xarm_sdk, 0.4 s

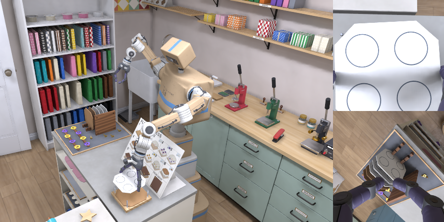R 340 -355 1186, 42 -8 -91, -68 64 -37, 12, tips 0 -14 146, 0 14 146. L 581 453 967, 36 2 -93, 20 -98 6, 126, tips 0 81 143, 0 -83 142. Base. Camera 1018 1547 2031, -44 -76 -48, -88 48 5
right.set_servo_cartesian([339.9, -355.5, 1186.3, -157.9, 12.1, -128.2])
right.set_gripper_position(80)
right.move_thumb(0.0, -14.3, 145.8)
right.move_index(0.0, 14.1, 146.4)
left.set_servo_cartesian([580.6, 453.3, 966.5, 176.5, -20.8, 12.8])
left.set_gripper_position(850)
left.move_thumb(0.0, 81.0, 142.6)
left.move_index(0.0, -82.9, 141.6)
base.move(0.0, 0.0, 0.0)

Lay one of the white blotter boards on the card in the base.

right.set_servo_cartesian([339.5, -355.9, 1186.3, -158.0, 12.1, -128.2])
right.move_thumb(0.0, -13.8, 145.8)
right.move_index(0.0, 14.5, 146.4)
left.set_servo_cartesian([579.1, 475.5, 946.4, 179.9, -20.2, 8.9])
left.move_thumb(0.0, 76.6, 144.6)
left.move_index(0.0, -76.0, 144.9)
